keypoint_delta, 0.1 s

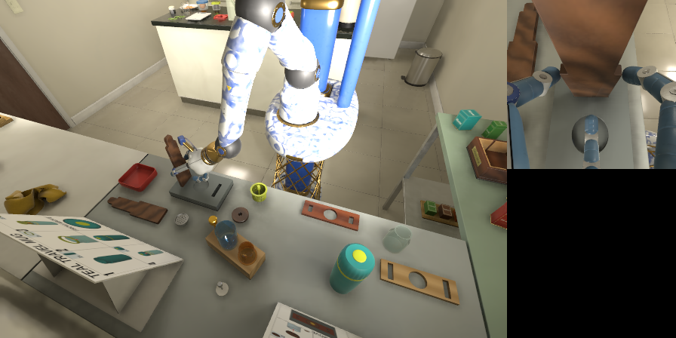R -272 581 549, -71 65 27, 61 38 69, 76, tips 0 -47 147, 41 23 147, -39 23 147. Base. Camera 679, -4 73 68, 100 5 0

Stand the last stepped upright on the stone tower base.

R508493497497499497502502503t500498500i501501500m497502500 B500500500
